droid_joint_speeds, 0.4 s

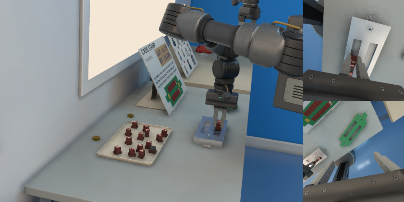R joints -35 140 50 110 -76 37 150, 466 -341 332, 0 0 -100, 0 -100 0, 110. L joints 96 2 -110 122 -69 -5 140, 358 42 52, 0 0 -100, 93 37 -1, 15. Torso joints 766. Camera -222 1287 561, 55 -77 -31, -80 -60 7

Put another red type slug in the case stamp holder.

[0.00, 0.00, 0.00, 0.00, 0.00, 0.00, 0.00, 0.00, -0.04, -0.02, -0.02, -0.05, 0.01, -0.03, -0.03, 0.91, 0.000]
